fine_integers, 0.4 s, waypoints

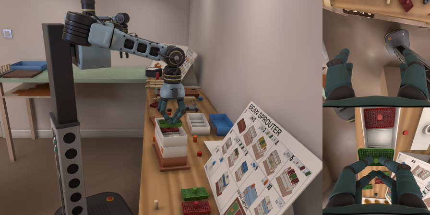R 167 -569 196, -1 -1 -100, 94 -35 -1, 8, tips 19 -12 131, 19 12 131, -19 6 130, -19 -6 130. L 342 309 302, 0 0 -100, -34 -94 -1, 112, tips 19 66 131, 19 -66 131, -19 -66 131, -19 66 131. Base. Camera -303 -1323 543, 47 82 -32, 87 -49 1
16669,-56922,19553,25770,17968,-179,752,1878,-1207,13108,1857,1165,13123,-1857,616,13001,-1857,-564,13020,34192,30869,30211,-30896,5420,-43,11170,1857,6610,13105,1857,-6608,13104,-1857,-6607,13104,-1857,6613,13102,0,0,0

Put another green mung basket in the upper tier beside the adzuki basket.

19184,-54067,17888,25624,18224,-9,0,1878,-506,12850,1857,77,12661,-1857,-177,12634,-1857,300,12622,34224,30874,30211,-30916,5422,-55,11170,1857,6610,13104,1857,-6616,13100,-1857,-6615,13100,-1857,6612,13102,1,10,1
